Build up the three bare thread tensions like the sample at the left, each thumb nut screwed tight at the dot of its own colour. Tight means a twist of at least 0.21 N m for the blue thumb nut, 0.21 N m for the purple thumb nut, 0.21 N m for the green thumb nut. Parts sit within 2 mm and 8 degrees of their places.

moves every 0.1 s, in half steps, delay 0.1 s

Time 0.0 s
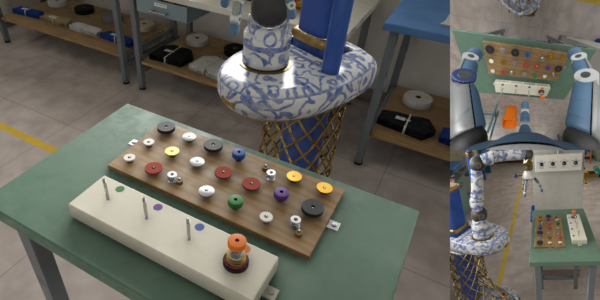C538 R515570453501600500560500420142t500418647i571541647m429541647e532513532

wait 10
R500502500t500506500i495497500m505497500
Rt500512500i490494500m510494500
R499502498t500511500i490494500m510494500
Rt500509499i491495499m509495499
Rt500506500i491495500m509495500
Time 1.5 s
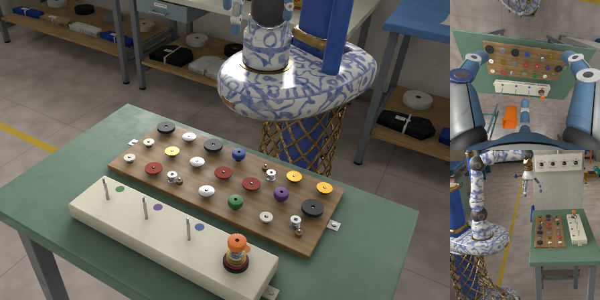C538 R515570453501600500560500420126t500429647i561535647m439535647e532513532

Rt500505500i490495500m510495500
Rt500506500i490494500m510494500
Rt500507500i490494500m510494500 B501501504
Rt500508500i490494500m510494500 B503505515
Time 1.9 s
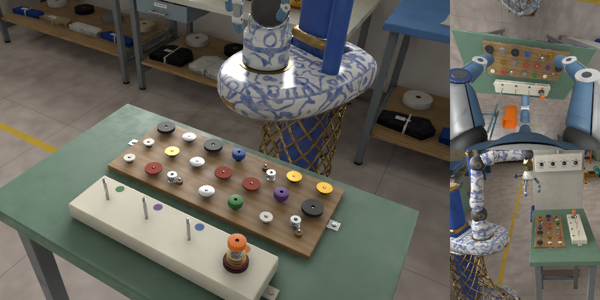C538 R515570452501600500560500420103t500437647i550529647m450529647e532513532

Rt500508500i490494500m510494500 B506511531
Rt500508500i490494500m510494500 B508516546
Rt500508500i490494500m510494500 B510519557
Rt500508500i495497500m505497500 B512522565
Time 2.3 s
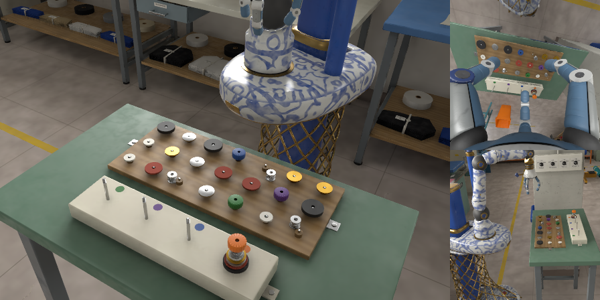C538 R525570445501600500567499426078t500447647i538522647m462522647e534513526

Rt500511500i495497500m505497500 B513523568
Rt500512500 B512522566
Rt500503500i495497499m505497499 B511520560
Rt500511497i483490494m517490494 B509517551
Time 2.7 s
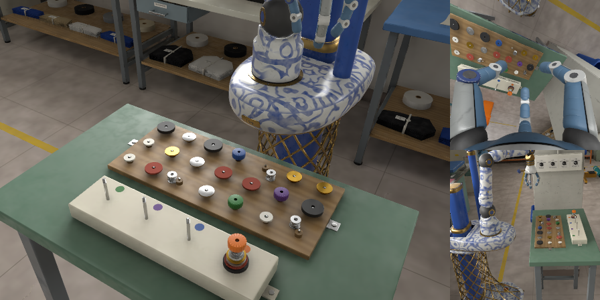C538 R548570432501600500581500441058t500460647i531518647m469518647e541513513

Rt500504500i501500500m500501500 B507513538
Rt500509498i494497498m506497498 B504508522
Rt500499501i508505502m492505502
Rt500498501
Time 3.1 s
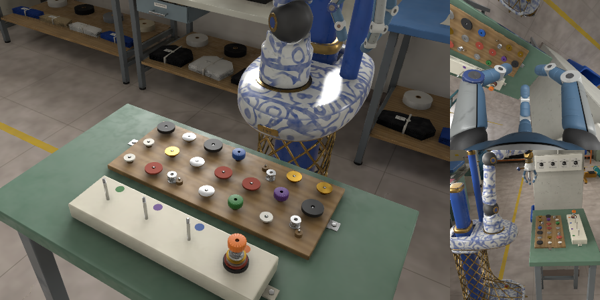C538 R564570427500600500587500451043t500468646i524514645m476514645e547513506

hold
hold
hold
hold
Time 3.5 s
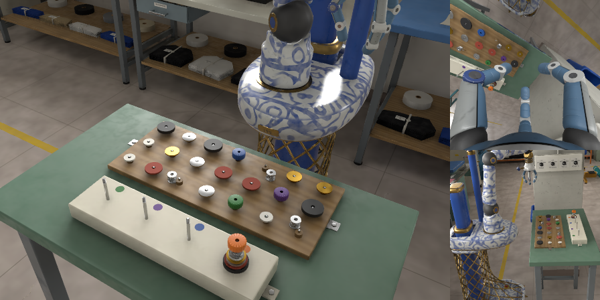C538 R563570427501600500587500451052t500466647i529517646m471517646e547513506

R497512493500502500500
R491528482
R483552468500504500500
R476572458500506500500
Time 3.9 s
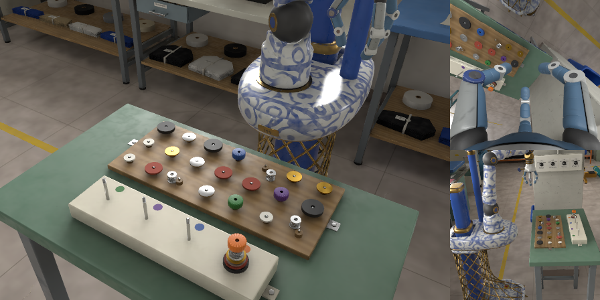C538 R563573425501600500587500450052t500466647i530517646m471517646e548513505

R475586452500506500500
R474590450498506501500
R474592450498506501500
R474592450498506501500
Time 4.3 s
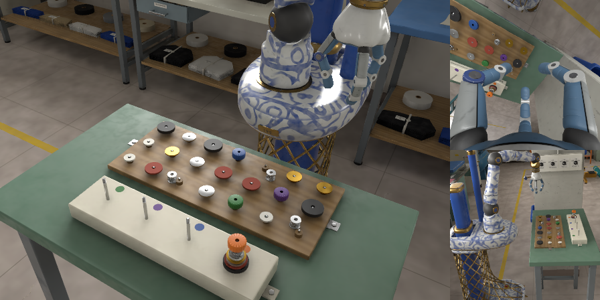C538 R558591415501600501584500446052t500466647i530517646m471517646e550515494

R475594452498506501500
R475596457498506501500
R478596457498506501500
R479596461498506501500
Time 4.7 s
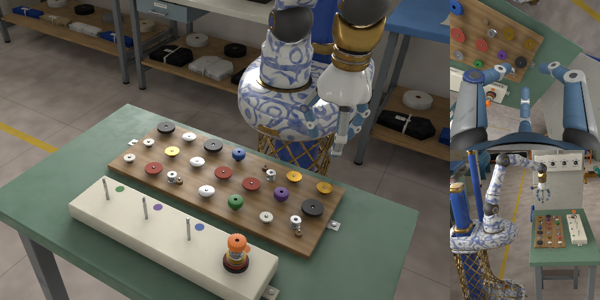C538 R552612405500600501582500442052t500466647i530517646m471517646e552520480

R484590470497506499500e509534445
R488576479497506499500
R494554487498504501500
R497534495498504501500
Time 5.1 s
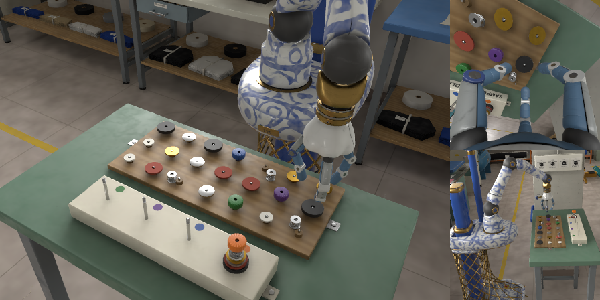C538 R549631398500600501579500438052t500466647i530517646m471517646e553528467

R499516498
hold
hold
hold
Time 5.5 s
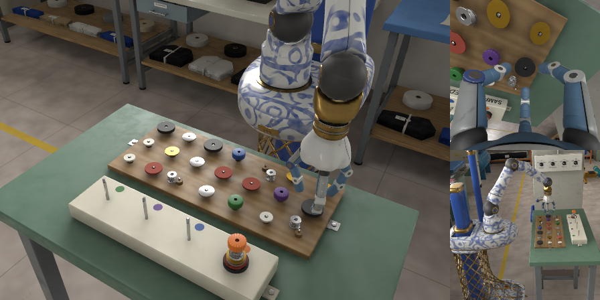C538 R548636397500600500578500437052t500466647i530517646m471517646e553530465

hold
R502506499
R502514499
R502518499
R500516500
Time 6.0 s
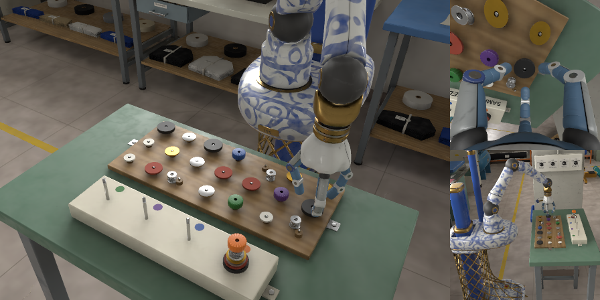C538 R549638397500600500578500437052t500466647i530517646m471517646e554530464

R500514500
R500512500t500503500i498499500m501499500
R500508500m502498500
R500504500t500508498i491495498m509495498
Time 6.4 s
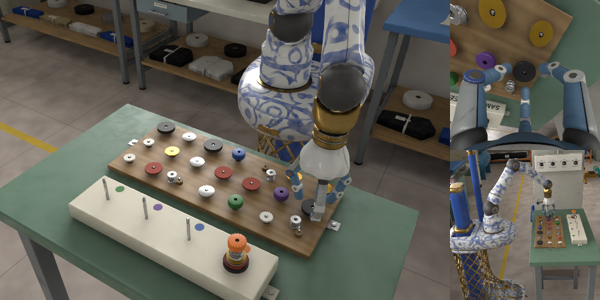C538 R549641397500600500578500437051t500467647i529517646m471517646e554532463

R500502500t500501500i499500500m501500500
Ri501500501m499500501
Rt500501501i500500501m500500501
Rt500504501i497498501m503498501
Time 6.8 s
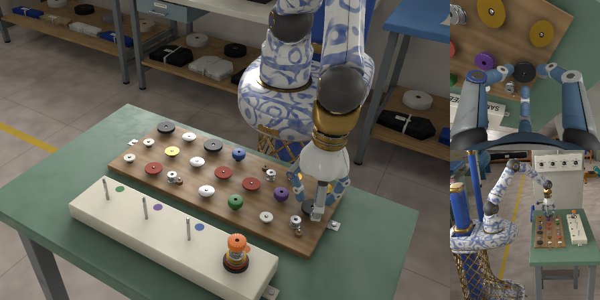C538 R549642397500600500578500437045t500470646i526515646m473515646e554532462

Rt500505500m504498500
Rt500506500i496497500m504498500
Rt500506500i495497500m505497500
Rt500500499i495497500
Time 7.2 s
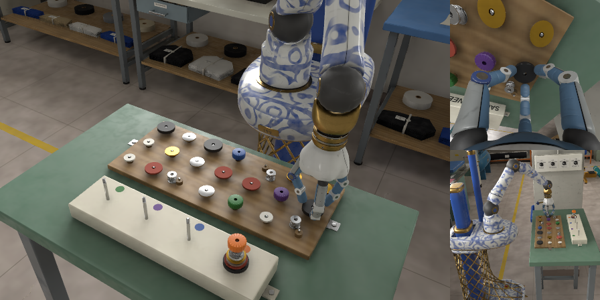C538 R549641397500600500578500437035t500476647i522513647m478513647e554532463

Rt500498500i500500499m504497500
Rt500506498i493496497m506496497
Rt500509497i492496496m507496496
Rt500510497i491495497m508496496
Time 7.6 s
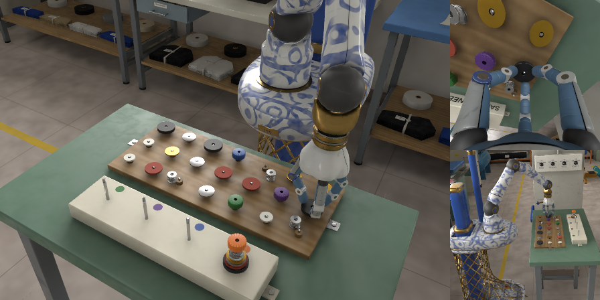C538 R549641397500600500578500437029t500477647i519511646m481511646e554532463

Rt500510497i490494496m509495496
Rt500511496i489493495m510494495
Ri488493494m511493494
R500500500t500512495i487492494m512492494
R500486500t500513494i486491493m513491493
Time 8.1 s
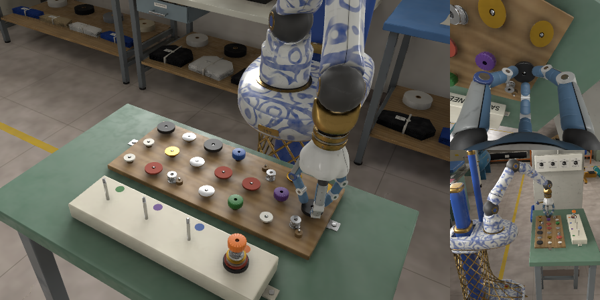C538 R549641397500600500578500437029t500478647i519512646m481512646e554532463

R497468499t500514494i485491492m514491492
R476448491i484490492m515490492
R452434483t500512495i487492494m512492494
R430440473
